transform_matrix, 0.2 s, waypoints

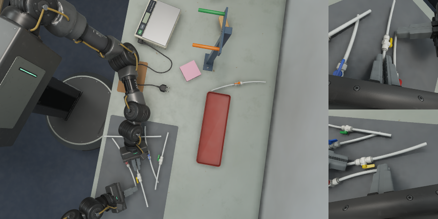R 571 -169 18, 53 52 -67, 70 -71 -1, 0. L 536 -80 20, 40 -64 -65, -69 -68 25, 5. Base. Camera 576 93 1175, -4 10 -99, 89 46 1
right matrix: 0.480 0.701 0.527 0.571 0.466 -0.713 0.524 -0.169 0.743 -0.006 -0.669 0.018; gripper: 0.000
left matrix: 0.602 -0.690 0.402 0.536 -0.349 -0.680 -0.644 -0.080 0.718 0.247 -0.650 0.020; gripper: 0.005
base: 0.000 0.000 0.000

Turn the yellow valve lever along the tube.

right matrix: 0.480 0.702 0.527 0.579 0.466 -0.713 0.524 -0.160 0.743 -0.006 -0.669 0.018
left matrix: 0.600 -0.691 0.403 0.536 -0.350 -0.680 -0.644 -0.079 0.719 0.246 -0.650 0.020; gripper: 0.006
